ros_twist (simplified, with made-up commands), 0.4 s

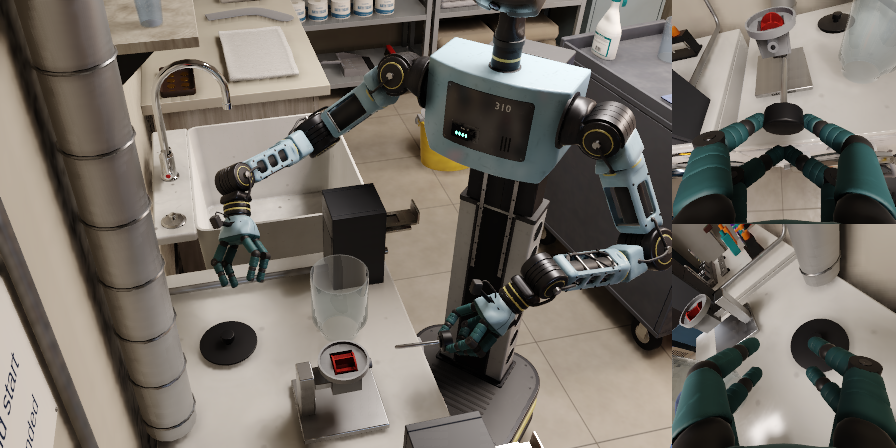R 589 -315 144, 59 52 -62, 32 -86 -41, 49, tips 19 -33 131, 19 33 131, -19 33 131, -19 -33 131. L 482 136 115, 60 -50 -63, -73 -66 -17, 34, tips 18 25 130, 19 -26 131, -19 -5 125, -19 6 125. Base. Camera 1352 456 1131, -65 -44 -62, -56 83 -1

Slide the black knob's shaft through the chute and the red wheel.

right_twist: {linear: {x: 0.073, y: -0.006, z: -0.097}, angular: {x: -0.59, y: -0.31, z: 0.36}}
right_gripper: {position: 0.049}
right_thumb: {thumb_x: 0.000, thumb_y: 0.000, thumb_z: 0.000}
right_index: {index_x: 0.000, index_y: 0.000, index_z: 0.000}
right_middle: {middle_x: 0.000, middle_y: 0.000, middle_z: 0.000}
right_ring: {ring_x: 0.000, ring_y: 0.000, ring_z: 0.000}
left_twist: {linear: {x: 0.059, y: -0.044, z: -0.004}, angular: {x: 0.03, y: -0.07, z: 0.06}}
left_gripper: {position: 0.019}
left_thumb: {thumb_x: 0.000, thumb_y: 0.000, thumb_z: 0.000}
left_index: {index_x: 0.000, index_y: 0.000, index_z: 0.000}
left_middle: {middle_x: 0.000, middle_y: 0.000, middle_z: 0.000}
left_ring: {ring_x: 0.000, ring_y: 0.000, ring_z: 0.000}
cmd_vel: {linear: {x: 0.000, y: 0.000}, angular: {z: 0.000}}
